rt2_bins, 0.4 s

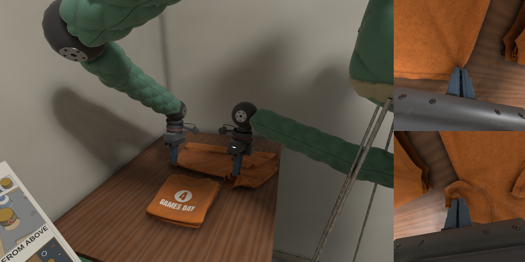R 491 3 47, -1 18 -98, 28 -94 -18, 2. L 742 98 27, -11 20 -97, -47 85 23, 3. Base. Camera 26 562 501, 71 -59 -38, -65 -76 -4

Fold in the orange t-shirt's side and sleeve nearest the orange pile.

0 134 116 134 144 134 139 255 132 122 131 149 140 129 254 128 128 128
